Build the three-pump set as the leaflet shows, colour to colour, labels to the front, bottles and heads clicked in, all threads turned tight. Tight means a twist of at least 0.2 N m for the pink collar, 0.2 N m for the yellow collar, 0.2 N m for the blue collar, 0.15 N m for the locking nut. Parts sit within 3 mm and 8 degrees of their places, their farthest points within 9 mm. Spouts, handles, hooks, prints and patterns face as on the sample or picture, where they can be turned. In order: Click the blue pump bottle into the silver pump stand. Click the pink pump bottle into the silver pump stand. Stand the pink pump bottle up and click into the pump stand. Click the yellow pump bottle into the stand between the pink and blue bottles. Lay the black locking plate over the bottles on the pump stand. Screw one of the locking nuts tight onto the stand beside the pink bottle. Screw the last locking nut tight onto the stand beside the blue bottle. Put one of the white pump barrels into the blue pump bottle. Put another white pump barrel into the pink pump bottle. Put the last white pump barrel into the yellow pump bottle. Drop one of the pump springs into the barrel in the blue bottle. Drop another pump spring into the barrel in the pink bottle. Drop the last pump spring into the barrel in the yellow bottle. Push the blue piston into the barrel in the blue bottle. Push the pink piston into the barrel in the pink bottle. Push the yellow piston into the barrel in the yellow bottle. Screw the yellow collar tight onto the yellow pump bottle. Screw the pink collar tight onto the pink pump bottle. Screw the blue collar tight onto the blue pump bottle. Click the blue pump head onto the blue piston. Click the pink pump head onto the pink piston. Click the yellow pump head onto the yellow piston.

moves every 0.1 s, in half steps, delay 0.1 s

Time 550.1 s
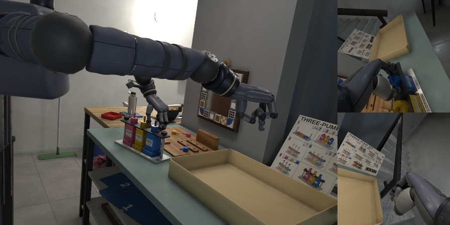C513 R565538417543590506590457510000t521544580i518547624m506544575r490540566l478539560e460501361 L496579529499600501417499555037t514479624i524427625m505428624r490458557l478459551e441495605

L502498499500400500500r500502504l500501504
L501500497502398499500m500499500l501501504e570528441
L501502497502400499500
L501500497500400500500r500499501e567528429
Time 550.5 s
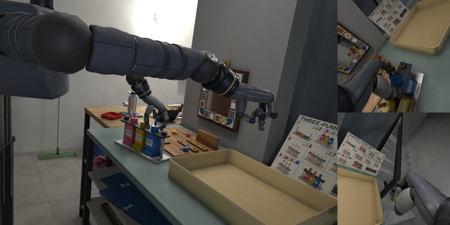C513 R565538417543590506590457510000t521544580i518547624m506544575r490540566l478539560e460501361 L496578529500600499402500480039t514481625i524426625m506427625r490461564l478461558e451504599

L497500499501398502500r500499501l500500501
L497502499502398504500r500499501e551528430
L499502498501418502500e541504440
L501500497503458501500r500500501
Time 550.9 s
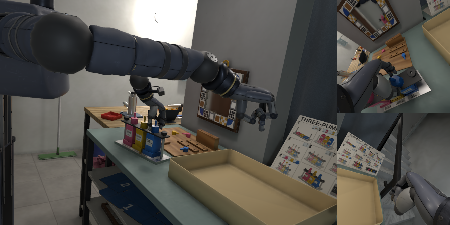C513 R565538417543590506590457510000t521544580i518547624m506544575r490540566l478539560e460501361 L496578529501600499443500418040t514481625i524426625m506426625r490460565l479461560e463511584

hold
hold
L498500501
hold
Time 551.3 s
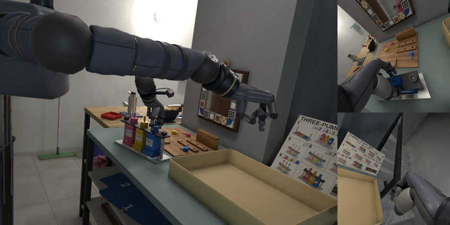C513 R565538417543590506590457510000t521544580i518547624m506544575r490540566l478539560e460501361 L497578529500600500459500409040t514481625i524426625m506426625r490460566l479461560e466510580

hold
hold
L499500498
hold
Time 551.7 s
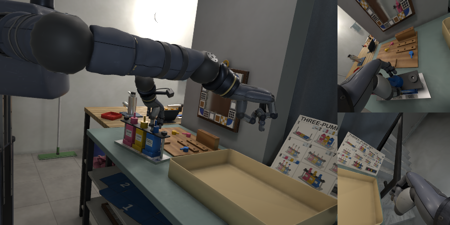C513 R565538417542590506590457510000t521544580i518547624m506544575r490540566l478539560e460501361 L497578529500600500459500409040t514481625i524426625m506426625r490460566l479461560e466510580

hold
hold
L500500500500502500500t501496500i500503500m500503500
L500500500500504500500t501494500i500510500m500505500
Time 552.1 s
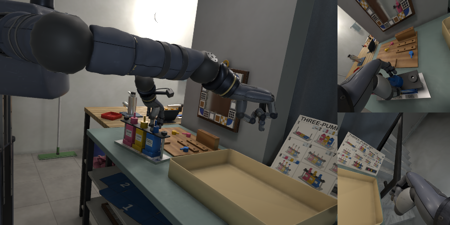C513 R565538417543590506590457510000t521544580i518547624m506544575r490540566l478539560e460501361 L496578529500600500459500409040t514481625i524426625m506426625r490460566l479461560e466510580

L500500500500506500500i500504500
Lt500495500i500504500m500505500
L500500500500504500500t499500500i499500500m500504500
L501500502500506500500t500498499m500499500
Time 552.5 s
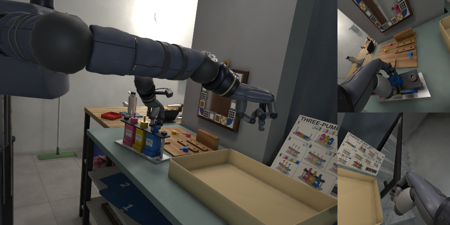C513 R565538417543590506590457510000t521544580i518547624m506544575r490540566l478539560e460501361 L496578529500600500456500410028t515475625i524432625m506432625r490460566l479461560e466510580

L500506500498506501500t501488497i499505499m500503499r500500498l500500499
L500510500500506500500t502477493i499510497m500508496r500500497l501500497
L499514503500506500500t503472490i499514496m499512495r500500497
L499518503500512500500r500500497l501499497
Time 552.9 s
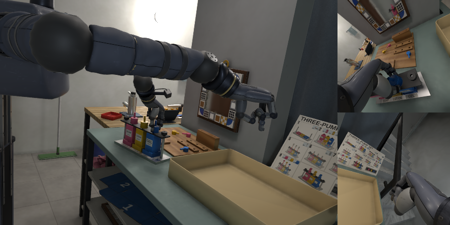C513 R565538417543590506590457510000t521544580i518547624m506544575r490540566l478539560e460501361 L497579529500600500451500413025t515473624i524433625m506433624r490460564l479461558e465510581

L501516502500544500500r500500497e487486523
L502516504500582500500t502474491r500500497l500500498e469472548
L502516504499600503500i498513496r500500497l500500498e453470565
L502514504499604503500e442474566
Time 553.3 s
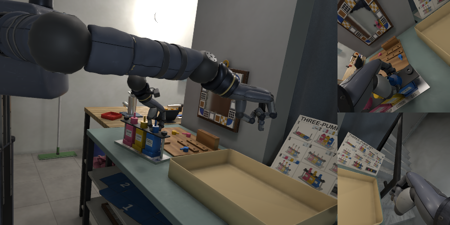C513 R565538417543590506590457510000t521544580i518547624m506544575r490540566l478539560e460501361 L496580528501600500426501432024t516472623i524434625m505434624r490460561l479460555e462506586

L501514502501604502500m501510497r500499497l500499498e436474567
L500514500500598500500e440476554
L501514497500564500500t493474491m501507498l500499498
Lt488474491i499514496r499499499
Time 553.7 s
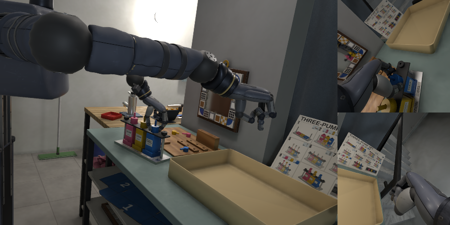C513 R565538418543590506590457510000t521544580i518547624m506544575r490540566l478539560e460501361 L497580530501600500400501505021t526472623i523433625m505437623r491459557l479460553e449499600

hold
Lt484475491r499499499l500499499
Lt493481494i499511497m501503499
L499512494t495493499i500504500m500501500
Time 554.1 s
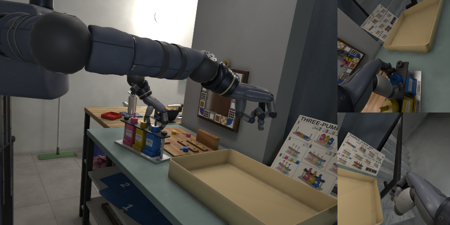C513 R565538418543590506590457510000t521544580i518547624m506544575r490540566l478539560e460501361 L497580530501600500400501509021t526472623i523433625m505438623r490458556l478458551e447498601

L499510494t500501500i500499500m500499500r500500501l500501501
L498508492499504503500t500502500i500498500m500498500
L499506494t499503500i500497500m500496500
L499502494t499504500i500496500m500495501
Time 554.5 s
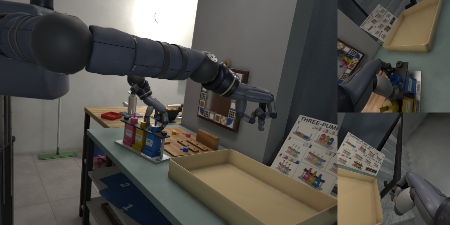C513 R565538417543590506590457510000t521544580i518547624m506544575r490540566l478539560e460501361 L497580530500600500400500510025t528474623i523431625m504437622r490459557l478459552e447498602

L499498494t493506501i500496500m501490502r501502503l501500502
L499488494t491505501m501487503r501503504l501502503
L501478497500502500500t491503501i501499500m502491502r500501506l501501505
L503452501500506500500m501498501
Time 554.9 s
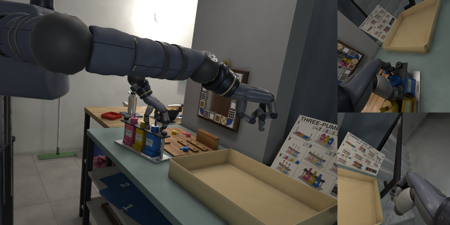C513 R565538417543590506590457510000t521544580i518547624m506544575r490540566l478539560e460501361 L497579529500600500401500510037t522479624i523427625m505428624r491461560l478460554e447498602

L507430505500512500500t497500500r500500502l500500503
R499500503 L532442522500520500500t498500500r500500502e474454511
R498500501 L559472535501530502500l500500502
L575512544500534500500
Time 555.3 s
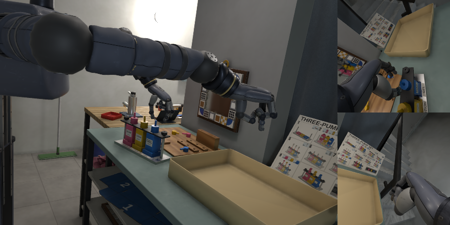C513 R565538417543590506590457510000t521544580i518547624m506544575r490540566l478539560e460501361 L500568531500600500402500519039t516480624i524427625m506426625r490461564l478461558e443490604

L579546547498536501500r500499501e508522498
L577562548500536500500e520542492
L575564544500534500500e528546485
L569562541499532498500e529548482
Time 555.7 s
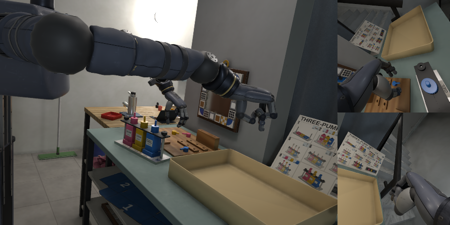C513 R565538418542590506590457510000t521544580i518547624m506544575r490540566l478539560e460501361 L518576541499600500412499547039t515480624i524427625m506426625r490460566l478460560e444492603

L564556536501532497500e524566481
L556560534501528497500e518584484
R500500500 L546570528499524498500e521586475
L531564520499518498500
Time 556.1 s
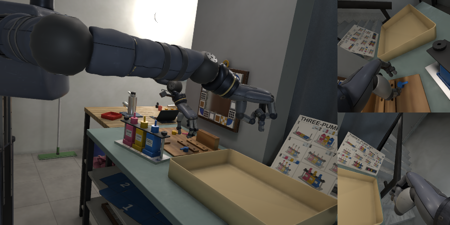C513 R565538417543590506590457510000t521544580i518547624m506544575r490540566l478539560e460502361 L532589549499600500424500565039t515480624i524427625m506426625r490460566l478460560e450506599

L512548510
L501528502
L500510500
hold
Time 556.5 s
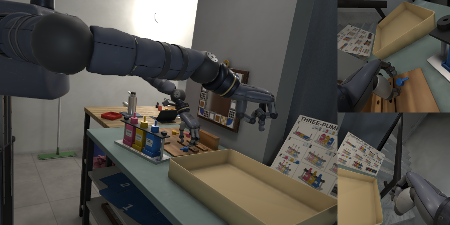C513 R565538417542590506590457510000t521544580i518547624m506544575r490540566l478539560e460501361 L535598551500600499428500569039t515480624i524427625m506426625r490460566l478460560e452517596

hold
L500502500
L499514498
L500526496500502500500
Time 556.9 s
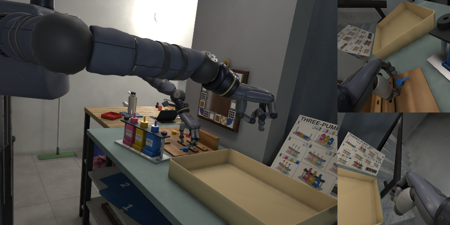C513 R565538417542590506590457510000t521544580i518547624m506544575r490540566l478539560e460501361 L535599551500600500428500569039t515480624i524427625m506426625r490460566l478460560e452517595

L501530497
L501526502
L501514502
hold
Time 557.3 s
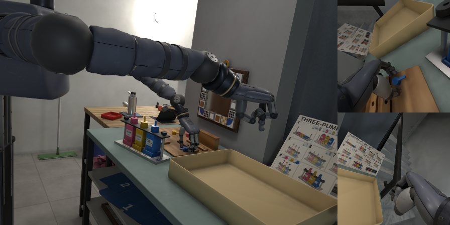C513 R565538417542590506590457510000t521544580i518547624m506544575r490540566l478539560e460501361 L535605551500600500428500570039t515480624i524427625m506426625r490460566l478460560e453521594

hold
hold
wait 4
L498498501t500492500i500507500m500508500
Lt500488500i500511500m500512500
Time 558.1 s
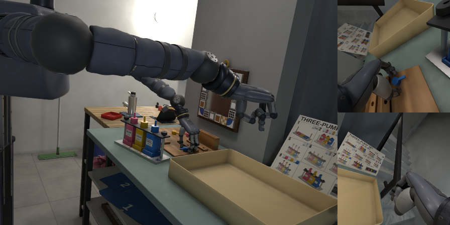C513 R565538417543590506590457510000t521544580i518547624m506544575r490540566l478539560e460501361 L535605551500600500428500570039t515480624i524427625m506426625r490460566l478460560e453521593

Lt500492500i500508500m500508500
Lt500495499i499501500m500502499
Lt501490497i499504499m500504498r500500497l501500498
Lt501484495i499507498m500507497
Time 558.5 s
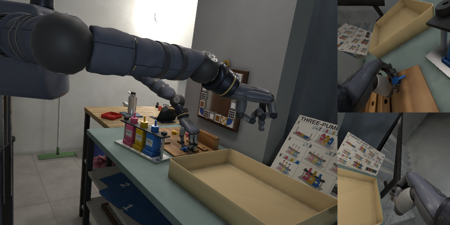C513 R565538417543590506590457510000t521544580i518547624m506544575r490540566l478539560e460501361 L535605551500600500428500570020t515471624i524435625m506435625r490460566l478460560e452521594

L500492500i499508498r500500497l501500497
L500478500i499508498m500507498r500500497
L500454500r500500497l500500498e501464511
L497430499500498500500i499508498r500500497l500500498
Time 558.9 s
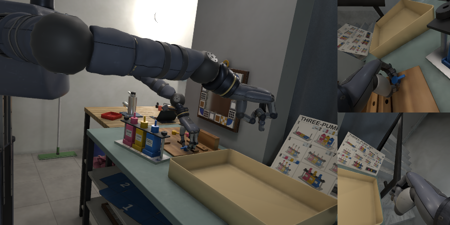C513 R565538417542590506590457510000t521544580i518547624m506544575r490540566l478539560e460501361 L535603551500600500428500570017t515468623i524436625m506436624r490460562l479460556e452520594

L488410495500496500500t501486496r500500497l500500498
L474404484501494502500
L458404477501494502500r500499498l500499498
L443412469500494500500e466428529
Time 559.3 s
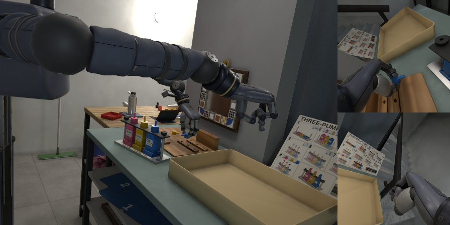C513 R565538417542590506590457510000t521544580i518547624m506544575r490540566l478539560e460501361 L532585549500600500426500568017t515468624i524436625m506437625r490460559l479460554e450507599

Re502502499 L433424463500494500500
L426432458500492500500m500507497r499499499l500499498e465448520
L420442454499492503500e465458519
L418444451499494503500e465464519
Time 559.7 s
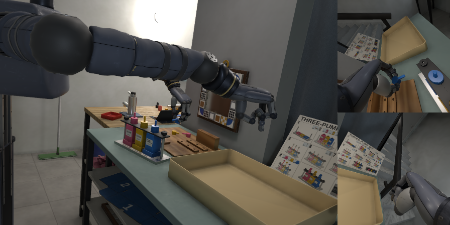C513 R565539417542590506590457510000t521544580i518547624m506544575r490540566l478539560e460502361 L518568542501600500423500564017t515468624i524436625m506437625r490459557l479459552e442494605

L416460451499494503500r500499499e470478516
L420474454e477488512
L441494465500498500500e489498506
L470516482500498500500e502506499
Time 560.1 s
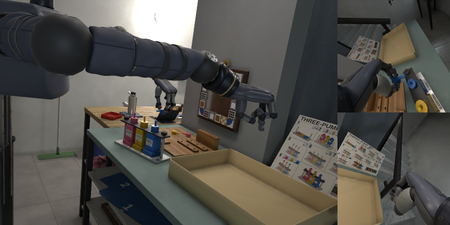C513 R565538417543590506590457510000t521544580i518547624m506544575r490540566l478539560e460502361 L500559531500600500420500561017t515468624i524436625m506437625r490458556l478458551e435489609

L493524495
L500516500
hold
hold
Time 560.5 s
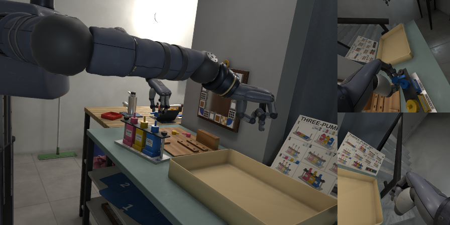C513 R565538417542590506590457510000t521544580i518547624m506544575r490540566l478539560e460502361 L497562529500600500420500560017t515468624i524436625m506437625r490458556l478458551e435490609

hold
L499512498498500501500
L499524498497500499500
L497526499
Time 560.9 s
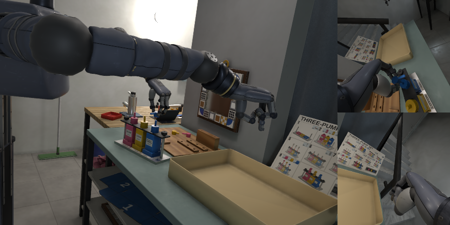C513 R565538417543590506590457510000t521544580i518547624m506544575r490540566l478539560e460502361 L496563529500600500420500560017t515468624i524436625m506437625r490458556l478458551e436491609

L498520501
L498510501
hold
hold
